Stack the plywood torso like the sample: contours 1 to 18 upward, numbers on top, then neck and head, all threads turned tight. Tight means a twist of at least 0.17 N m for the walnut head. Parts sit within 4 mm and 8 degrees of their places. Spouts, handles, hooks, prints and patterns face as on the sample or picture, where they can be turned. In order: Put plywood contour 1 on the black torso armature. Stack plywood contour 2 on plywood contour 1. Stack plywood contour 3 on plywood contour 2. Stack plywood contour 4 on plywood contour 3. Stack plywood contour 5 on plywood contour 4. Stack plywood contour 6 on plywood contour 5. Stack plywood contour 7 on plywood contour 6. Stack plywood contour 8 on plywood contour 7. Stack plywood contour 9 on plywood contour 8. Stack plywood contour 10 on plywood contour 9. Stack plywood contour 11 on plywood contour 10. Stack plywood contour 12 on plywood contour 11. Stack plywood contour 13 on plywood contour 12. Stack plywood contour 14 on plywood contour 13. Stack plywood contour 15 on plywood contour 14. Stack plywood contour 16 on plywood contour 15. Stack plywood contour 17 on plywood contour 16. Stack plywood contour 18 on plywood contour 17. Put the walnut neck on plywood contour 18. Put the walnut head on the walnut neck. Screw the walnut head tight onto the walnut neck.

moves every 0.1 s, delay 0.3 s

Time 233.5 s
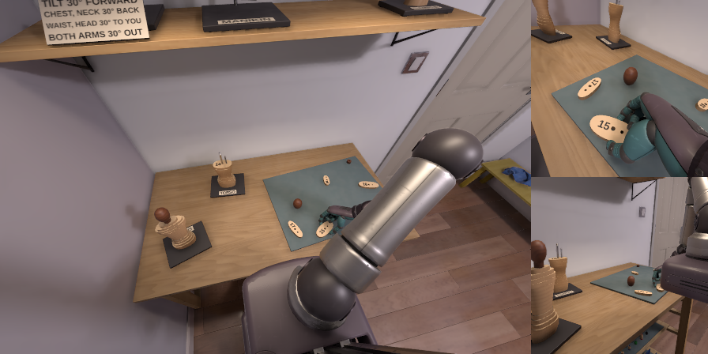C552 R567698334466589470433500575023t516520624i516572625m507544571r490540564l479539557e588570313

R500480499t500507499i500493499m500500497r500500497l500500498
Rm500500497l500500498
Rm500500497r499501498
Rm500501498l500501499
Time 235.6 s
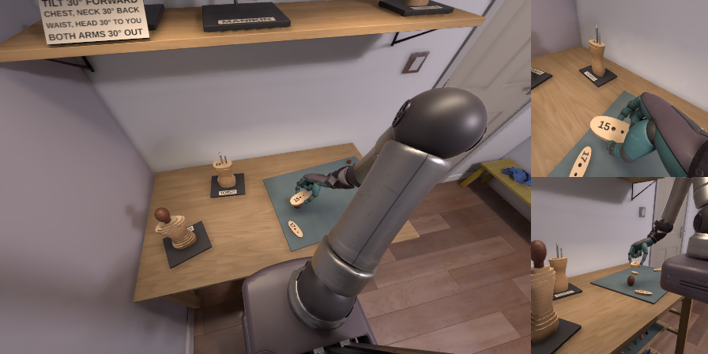C552 R537666354461588475447500585024t514520624i515573625m507545564r490542557l478542552e563546304

R446472534500512501500
R446472535500512501500
R446472535500511501500r500501500
R446473535500511501500
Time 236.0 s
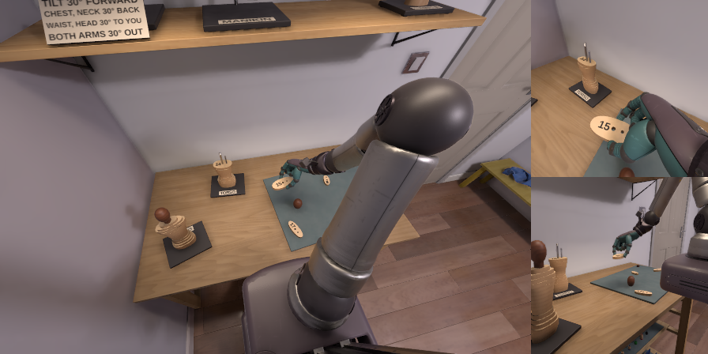C552 R518656367457588480460501591024t514520624i515573625m507545564r490542557l478542552e552541301

R446473535500511501500
R445473534500511501500
R445474535500510501500
R444476535501510501500
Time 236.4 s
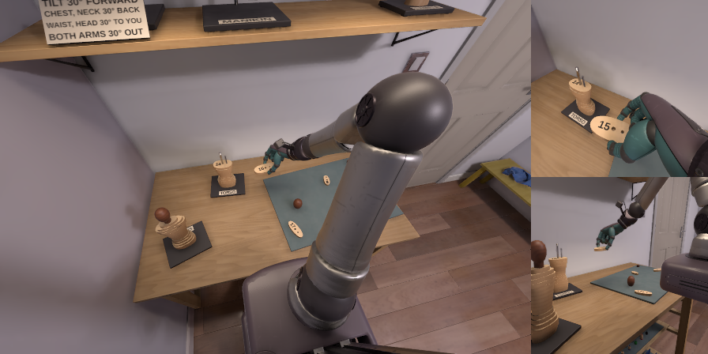C552 R500647379454588485471501596024t514520624i515573625m507545564r490543557l478542552e544539301

R444479535501509501500
R443483534501508501500t501508499i501491499
R446489528500507501500i501492499
R452495521
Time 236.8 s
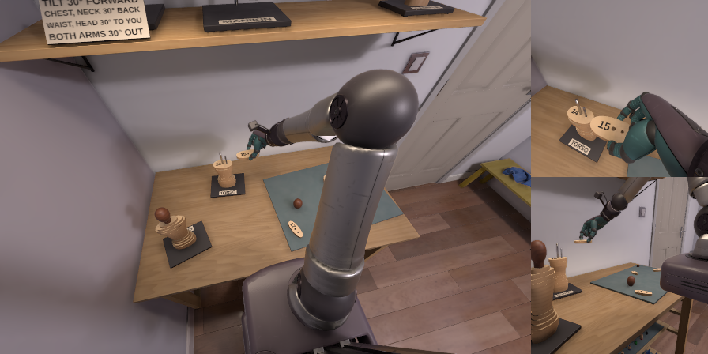C552 R485641389452587489480501598024t514520624i515573625m507545564r490543557l478542552e537540303

R464499511500503500500t501510498i501490498r500500499l500500499
R477500504501502500500t501508499i501492499
R488500500
hold
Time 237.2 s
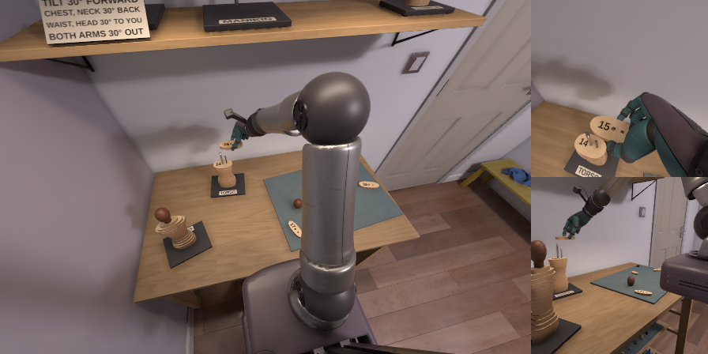C552 R468638398451587492487501599024t515520624i515573626m507545564r490543557l478542552e526542307

hold
hold
hold
hold
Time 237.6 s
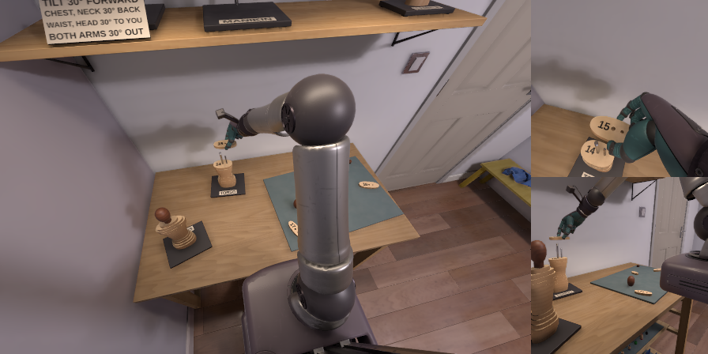C552 R464638399451587493488501599024t515520624i515573626m507545564r490543556l478542551e522543308

hold
R503499499
hold
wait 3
R498500495
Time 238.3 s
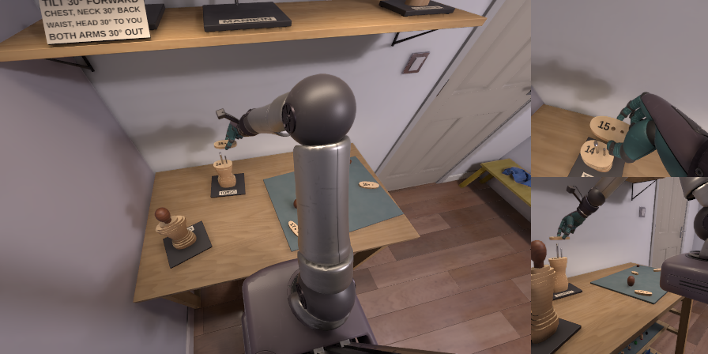C552 R464638399451587493488501599024t515520624i515573626m507545564r490543556l478542551e522543308

R495500491
R492501486
R490502484
R490502484
R491503486
R493504489
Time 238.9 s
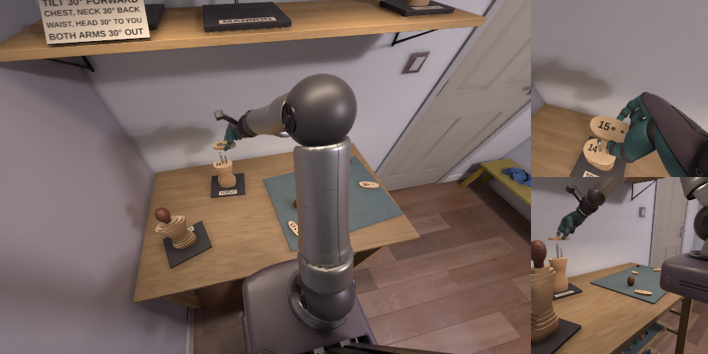C552 R462638397451587493488501599024t515520624i515573626m507545564r490543556l478542551e522543307

R496505493499500500500
R499506496498500499500
R500507498497500499500
R501508500496500499500
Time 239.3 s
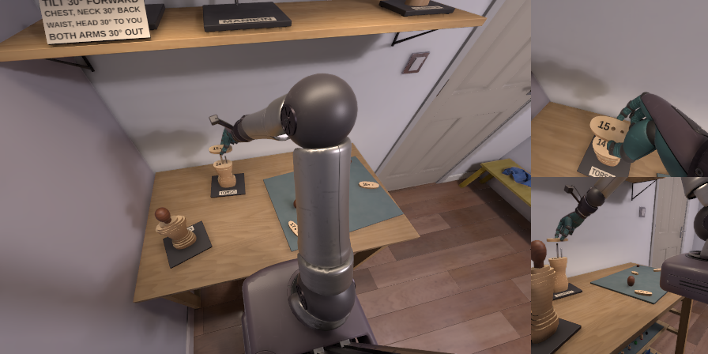C552 R459640392451587494488501599024t515520624i515573626m507545564r490543556l478542551e521542305

R502509501496500500500
R502509501
R502509501
R501510499502500501500
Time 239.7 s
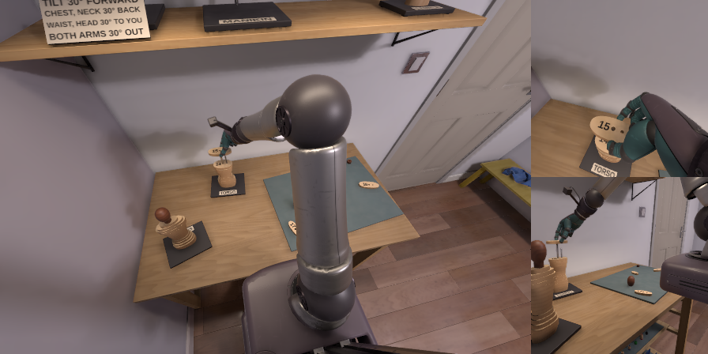C552 R459642392452587491488504599024t515520624i515573626m507545564r490543556l478542551e519543307

R501511498504500501500t499507499i501492498
R501512497505500500500
R501513497504500500500
R501518498
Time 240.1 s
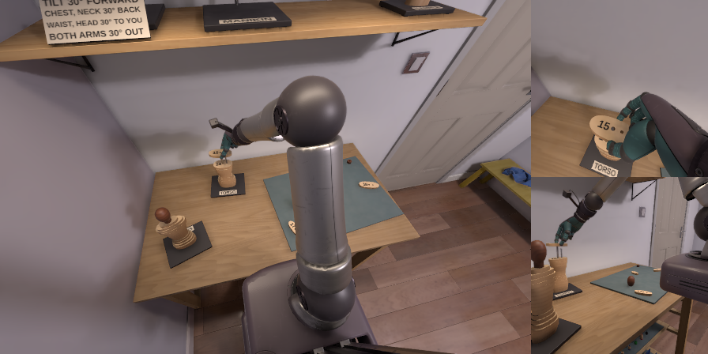C552 R459645392452587489488505599024t515520625i515573626m507545564r490543556l478542551e520544309

R501523499
R501523499t500509499i500491499
R501521499t500506499i500494499
R501514498t500502500i500498500
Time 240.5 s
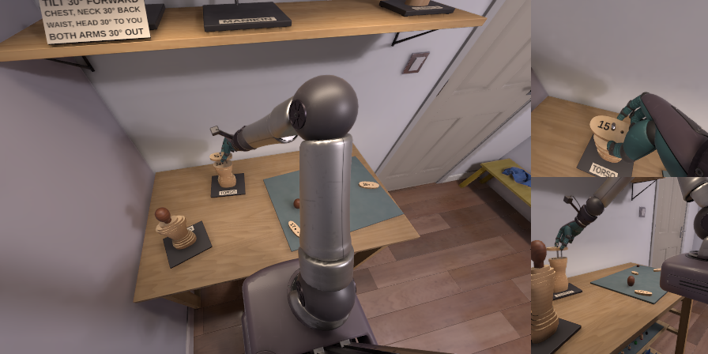C552 R458651392452587493488501599024t514520625i515573625m507545564r490543556l478542551e528548316

R501509499t500499500i501501500
R501504499t500497500i501503500
Rt500495500i500505500
Rt501486500i500514500m500499505r500499502l501498502
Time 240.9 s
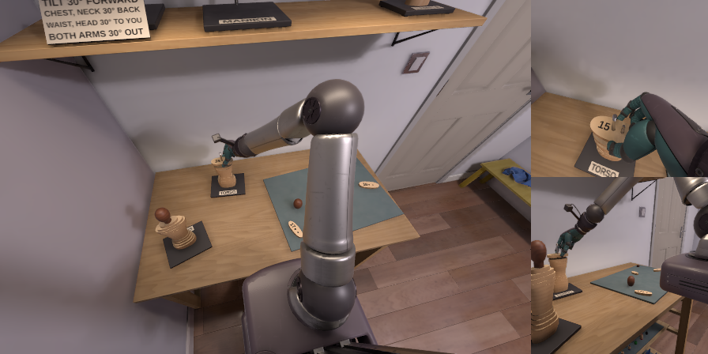C552 R458657391452587493488501599025t514519625i515574625m507545564r490543556l478542551e533552321

Rt501488500i500511500m500500506r500498506l501497503
Ri500507500m500500506r500499505l500499504
Rt500498500m500500506r500499503l500499503
Rm500499505r500500502l500500502
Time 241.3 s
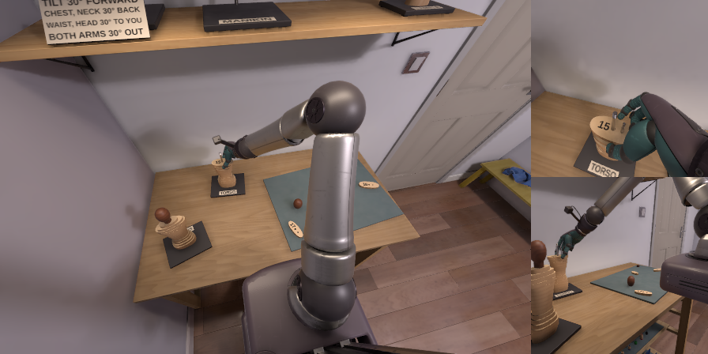C552 R458658391451587493488501599038t515511625i515584626m507544566r490542557l478541552e534552322

Rr500500502l500500502
R502498499r500499504l501500504
R507494500
R515487502r500500502l500500502
